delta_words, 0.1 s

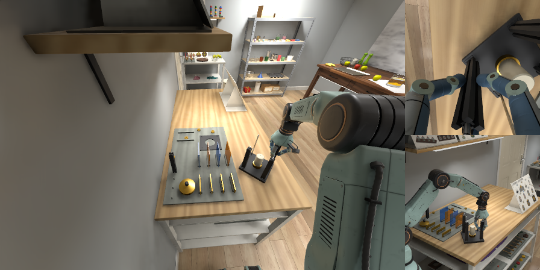R 385 546 477, 3 100 2, -95 3 32, 20, tips 0 -19 146, 15 7 146, -16 8 146. Base. Head -5 41. Camera 657, 0 66 75, 100 0 0

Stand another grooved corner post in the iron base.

R up 2 open 6t500496500i503502500m496502500 B500500500
